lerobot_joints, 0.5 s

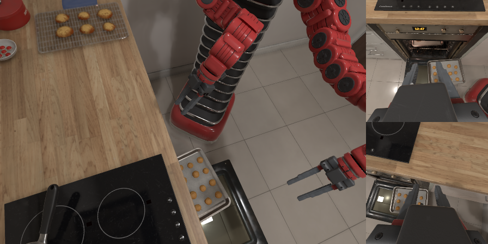R joints -19 11 -30 26 -88 -34 33, 587 -14 755, 46 -30 -84, -60 -80 -5, 34. L joints 67 22 -18 11 25 -33 -65, 685 418 757, 50 -41 -76, -61 -79 3, 39. Torso joints 783. Camera 933 91 1382, -42 -11 -90, -42 90 9
{"right_j1.pos": -19.4, "right_j2.pos": 11.4, "right_j3.pos": -29.8, "right_j4.pos": 25.9, "right_j5.pos": -88.4, "right_j6.pos": -34.0, "right_j7.pos": 33.1, "right_grip.pos": 43, "left_j1.pos": 66.9, "left_j2.pos": 21.6, "left_j3.pos": -18.1, "left_j4.pos": 10.8, "left_j5.pos": 24.6, "left_j6.pos": -33.0, "left_j7.pos": -65.4, "left_grip.pos": 49, "t1.pos": 783.1}

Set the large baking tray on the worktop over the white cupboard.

{"right_j1.pos": -21.8, "right_j2.pos": 11.4, "right_j3.pos": -29.6, "right_j4.pos": 25.6, "right_j5.pos": -89.3, "right_j6.pos": -34.2, "right_j7.pos": 36.9, "right_grip.pos": 43, "left_j1.pos": 67.0, "left_j2.pos": 20.8, "left_j3.pos": -18.0, "left_j4.pos": 11.6, "left_j5.pos": 24.6, "left_j6.pos": -33.1, "left_j7.pos": -67.0, "left_grip.pos": 49, "t1.pos": 783.1}
